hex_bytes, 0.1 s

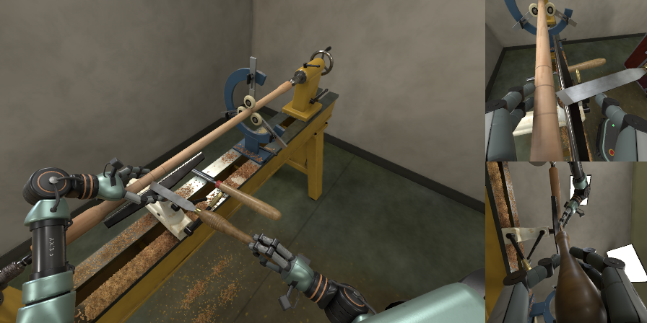R 30 543 237, -84 -14 53, 13 -99 -5, 12, tips 0 -15 143, 12 13 145, -12 15 146. L -271 524 409, 61 62 50, 61 4 -79, 90, tips 0 54 146, 12 -54 147, -12 -53 146. Base. Head -17 46. Camera 1659, 0 72 70, 100 0 0

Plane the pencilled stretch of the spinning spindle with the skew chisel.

7F7801801800800800FF38008008008008008008008008008078028108008008004CF800800800800800800800800800800800800800800
